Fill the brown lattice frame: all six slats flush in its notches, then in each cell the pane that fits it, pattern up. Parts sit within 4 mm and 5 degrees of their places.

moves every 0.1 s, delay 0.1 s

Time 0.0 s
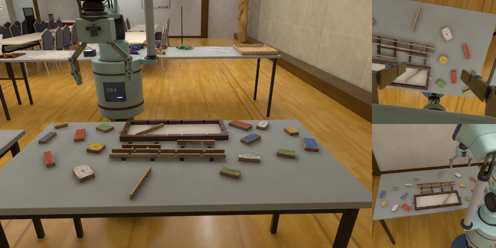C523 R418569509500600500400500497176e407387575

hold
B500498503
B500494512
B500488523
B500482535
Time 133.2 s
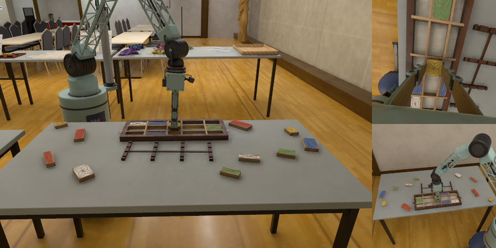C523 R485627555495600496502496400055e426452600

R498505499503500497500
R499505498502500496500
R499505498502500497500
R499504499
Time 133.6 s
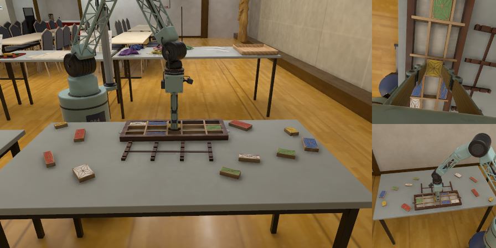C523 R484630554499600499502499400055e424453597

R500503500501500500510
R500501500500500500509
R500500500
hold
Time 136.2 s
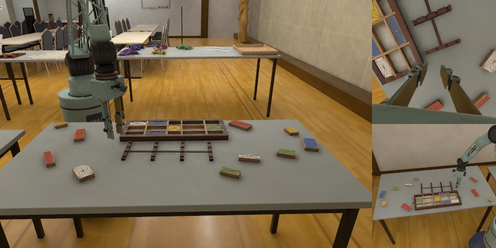C523 R418625519502600500450501413046e385443578

R454500476499511502500
R454500476499511502500
R454501476499511502500
R454502476499510503500
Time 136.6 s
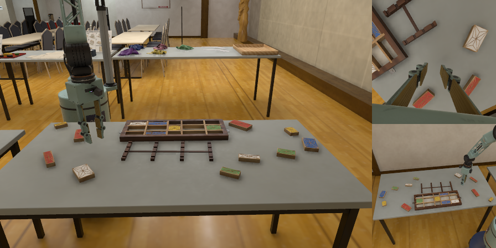C523 R398625509502600501436502423046e373443572

R454501476499510503500
R454501475499511502500
R454502475499511502500
R455504476499511502500
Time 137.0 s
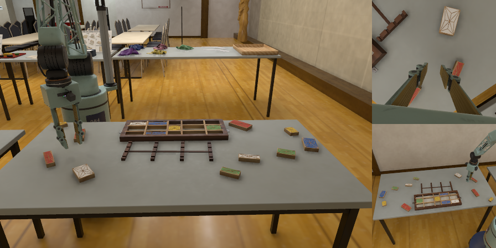C523 R375626497502600500423501436046e359446565

R460505478499510502500
R466504482499508502500
R476503487499505502500
R486502491499503502500
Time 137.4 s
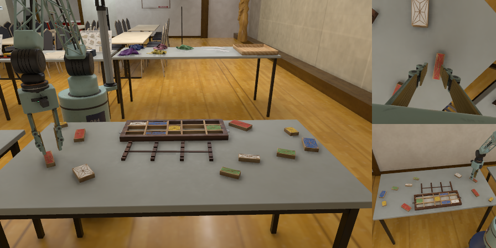C523 R360627489502600500416501446046e351448560

R494502496
R498501499
hold
hold
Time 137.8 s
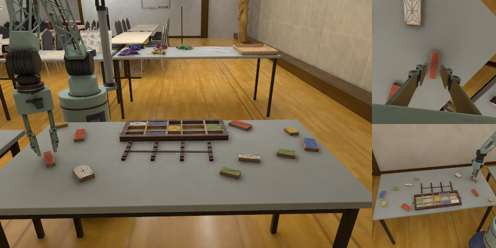C523 R358628488500600500415500447046e350449559

R500505500
R500510500500501500500
R500513499
R500511500
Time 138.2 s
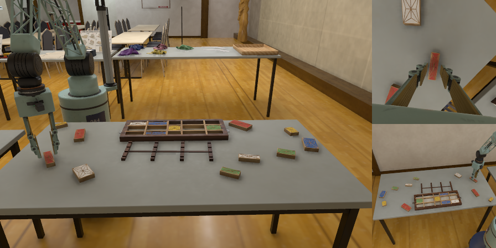C523 R358631488500600500415500448046e351450558

R500508500
R500505500
R500503500
hold
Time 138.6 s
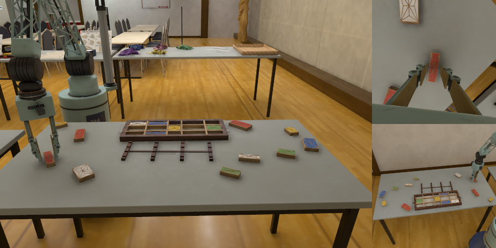C523 R358634488500600500415500448046e351452555

hold
R500500500500500500475
hold
hold
hold
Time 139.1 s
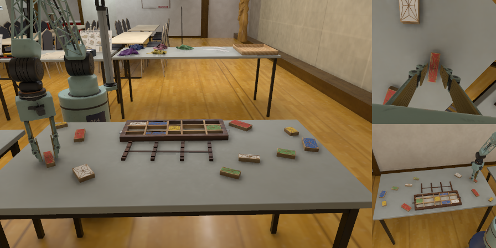C523 R358634488500600500415500448035e351452555

hold
hold
hold
hold
R500493500
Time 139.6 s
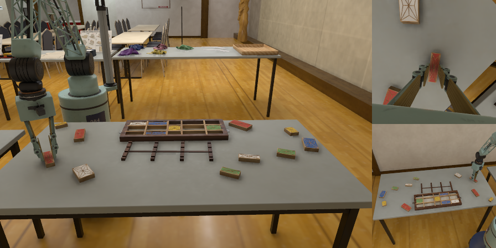C523 R358634488500600500415500448031e351452555

R500485500
R500477500
R502476500
R511483505501498500500
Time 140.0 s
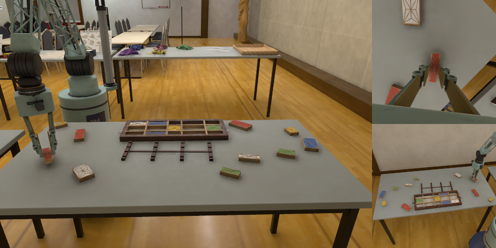C523 R358628488500600499415500448031e351449559

R524493509501495500500
R538497513500492500500
R547497516500491500500
R551498518500490500500
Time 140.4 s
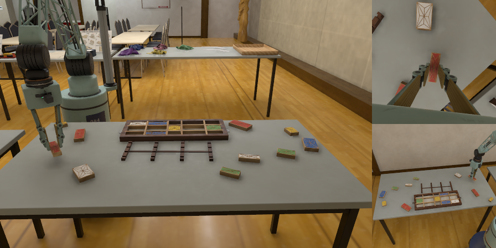C523 R368623492500600499419499442031e356446564

R551498518501490499500
R550498518501490498500
R550499518501490498500
R551500518501490498500
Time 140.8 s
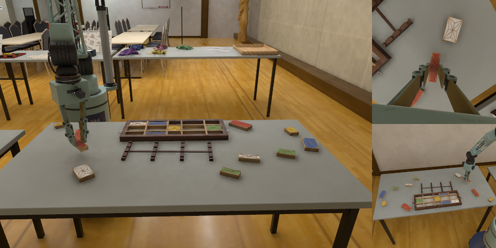C523 R390622500498600499428498430031e369444569

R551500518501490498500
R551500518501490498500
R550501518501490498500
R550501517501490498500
